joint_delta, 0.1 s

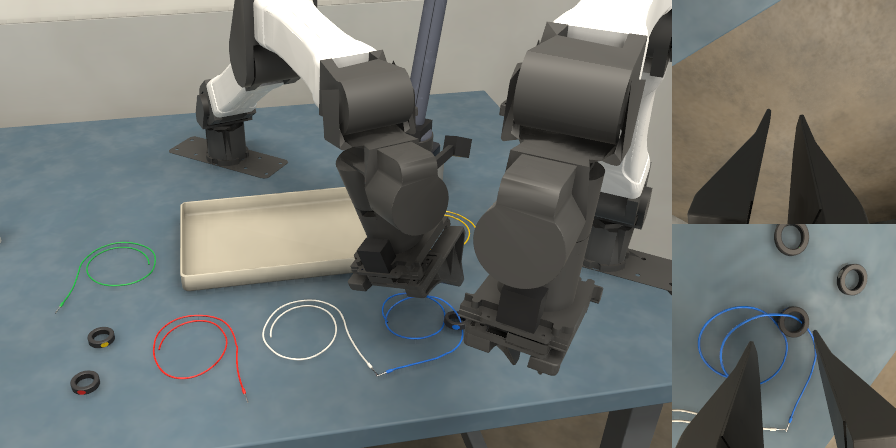R joints 54 57 38 77 71 59, 277 160 63, -19 30 -94, 9 95 29, 42. L joints 0 24 75 75 89 -1, 423 299 119, 11 -1 -99, 1 100 -1, 20. Camera 913 386 553, -73 -42 -54, -49 87 -1

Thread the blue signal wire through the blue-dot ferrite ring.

R488432538535499488500 L500500500500500500499
